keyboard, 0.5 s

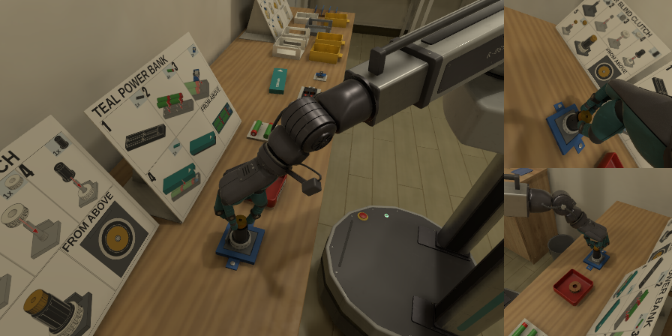R -15 477 365, -1 100 0, -98 -1 -19, 18, tips 15 31 122, 24 62 123, 7 64 123, -8 31 75, -17 31 67. Camera 1358, 1 68 73, 100 -1 0

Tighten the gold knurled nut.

> f2 e28 x15 thumb 0 -3 1 index 0 2 0 middle 0 1 0 ring 0 -2 -5 little 0 -1 -6
